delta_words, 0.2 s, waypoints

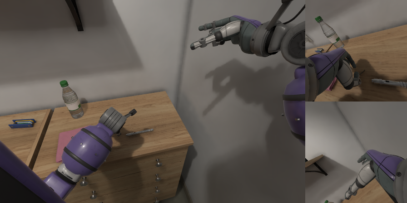R 123 119 411, -86 34 38, 37 -11 92, 72, tips 15 -12 123, 16 105 124, 6 44 75, -10 40 66. L -174 553 442, 11 99 11, 71 0 -70, 7, tips 17 -31 107, 18 -63 108, 6 -43 74, -10 -40 66. Camera 586, 0 64 77, 100 0 0

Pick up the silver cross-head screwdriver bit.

R right 0 close 1t500500500i500500500m500500500r500500500 L right 4 down 16 away 4t500500500i499500500m500500500r500500500
